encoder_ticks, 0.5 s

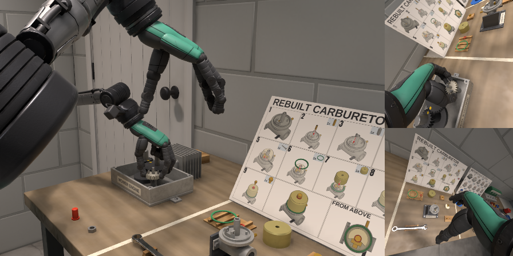R joints 151 34 -85 100 -83 97 -113, 483 -56 308, 0 0 -100, 100 0 0, 96, tips 15 -12 123, 21 106 124, 4 106 125, -13 107 122, -28 104 102. L joints 145 87 -113 130 86 -67 28, 481 260 74, -3 -3 -100, -95 31 2, 32, tips 16 -22 125, 24 -69 125, 6 -69 125, -10 -43 56, -22 -42 51. Torso joints 115. Base. Camera 362 -631 419, 23 94 -24, 97 -24 1
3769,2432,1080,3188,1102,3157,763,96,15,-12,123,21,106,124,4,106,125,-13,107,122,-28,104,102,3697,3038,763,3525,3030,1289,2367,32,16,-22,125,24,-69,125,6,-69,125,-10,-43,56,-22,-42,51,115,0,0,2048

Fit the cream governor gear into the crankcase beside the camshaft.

3769,2432,1080,3187,1102,3157,763,96,15,-12,123,21,106,124,4,106,125,-13,107,122,-28,104,102,3697,3038,762,3525,3029,1290,2367,45,15,-15,125,24,-77,125,6,-76,125,-10,-42,57,-22,-41,54,115,0,0,2048
